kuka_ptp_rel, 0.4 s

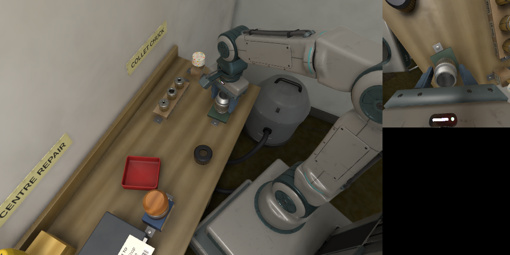R joints 6 -4 -1 125 0 58 82, 389 -41 55, 1 0 -100, 100 2 1, 62. Torso joints 347. Camera 94 375 695, 38 -37 -85, -66 -75 3

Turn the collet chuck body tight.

PTP_REL {A1 -1.96, A2 0.00, A3 -1.98, A4 0.06, A5 0.09, A6 -0.04, A7 -46.71}
